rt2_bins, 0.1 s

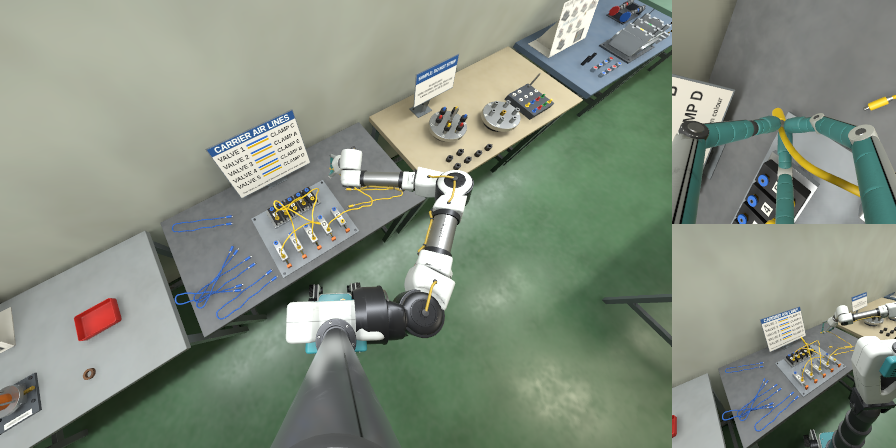R 697 -15 175, 46 24 -86, -77 -37 -51, 2, tips 0 -10 199, 5 4 199, -4 4 199. Base. Head -2 69. Camera 33 -10 1139, 36 -1 -93, -4 -100 0

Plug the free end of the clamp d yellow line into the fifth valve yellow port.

0 123 137 132 122 141 128 228 128 128 128 128 128 128 128 128 128 128 128 128 128 128
